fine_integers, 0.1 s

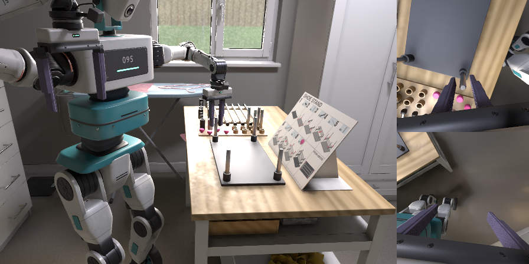R 260 -280 366, 0 0 -100, 0 -100 0, 128. L 270 411 106, 0 0 -100, -50 -87 0, 36. Base. Camera 874 -697 553, -50 79 -36, 84 54 2
26019,-27995,36557,31416,-10,20,12800,27028,41129,10603,30336,-8107,-36,3625,0,0,0

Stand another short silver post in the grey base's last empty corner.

26018,-27988,36544,31414,-10,17,12800,27024,41127,10633,30344,-8105,-31,3919,-15,-1,1
